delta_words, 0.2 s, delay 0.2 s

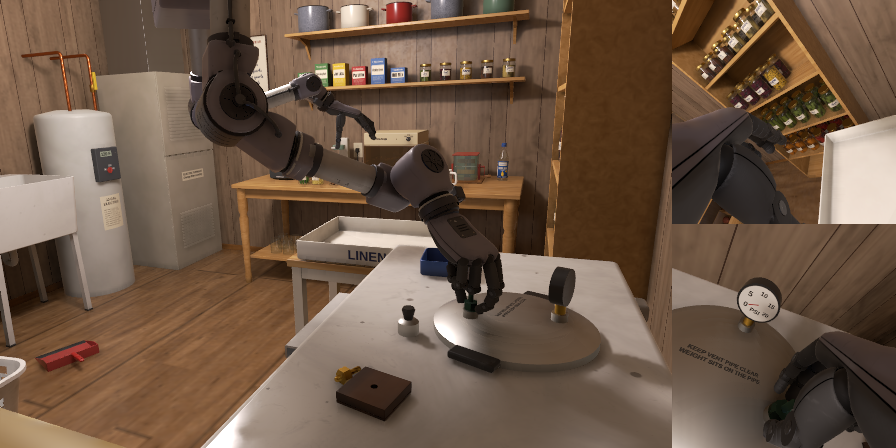R 207 303 699, 1 100 1, 57 0 -82, 28, tips 15 25 125, 22 68 125, 5 69 125, -11 40 66, -27 38 59. L 58 105 1519, 20 98 9, -97 21 -15, 96, tips 15 12 123, 26 -105 124, 5 -106 125, -16 -106 122, -40 -102 103. Base. Camera 1210, -1 24 97, 100 3 0

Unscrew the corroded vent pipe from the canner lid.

R right 1 up 1 near 4 cw 54 close 9t500506500i500496500m500495500r500500500l500500500 L right 0 tipaway 0 B500500500
